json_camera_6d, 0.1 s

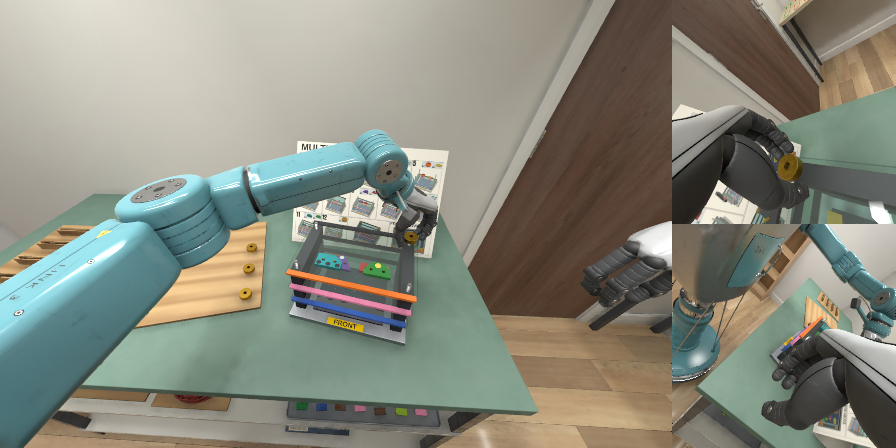R 389 96 317, 0 77 63, -100 -3 3, 26, tips 16 26 125, 24 67 126, 6 68 126. L 162 29 503, 0 77 64, -87 31 -38, 39, tips 16 -20 124, 24 -74 126, 6 -74 126. Base. Head 4 39. Camera 507, 0 -77 -63
{"right": {"position": [0.389, 0.096, 0.317], "rotation": [-0.041, 0.633, -0.773, -0.999, -0.026, 0.032], "gripper": 0.026, "thumb": [0.016, 0.026, 0.125], "index": [0.024, 0.067, 0.126], "middle": [0.006, 0.068, 0.126]}, "left": {"position": [0.162, 0.029, 0.503], "rotation": [0.491, 0.557, -0.669, -0.871, 0.312, -0.380], "gripper": 0.039, "thumb": [0.016, -0.020, 0.124], "index": [0.024, -0.074, 0.126], "middle": [0.006, -0.074, 0.126]}, "base": [0.000, 0.000, 0.000], "head": [0.072, 0.688]}

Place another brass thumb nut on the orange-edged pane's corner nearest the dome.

{"right": {"position": [0.389, 0.096, 0.317], "rotation": [-0.041, 0.633, -0.773, -0.999, -0.026, 0.032], "gripper": 0.026, "thumb": [0.016, 0.026, 0.125], "index": [0.024, 0.067, 0.126], "middle": [0.006, 0.068, 0.126]}, "left": {"position": [0.159, 0.017, 0.496], "rotation": [0.491, 0.557, -0.669, -0.871, 0.312, -0.379], "gripper": 0.039, "thumb": [0.016, -0.020, 0.124], "index": [0.024, -0.074, 0.126], "middle": [0.006, -0.075, 0.125]}, "base": [0.000, 0.000, 0.000], "head": [0.073, 0.688]}
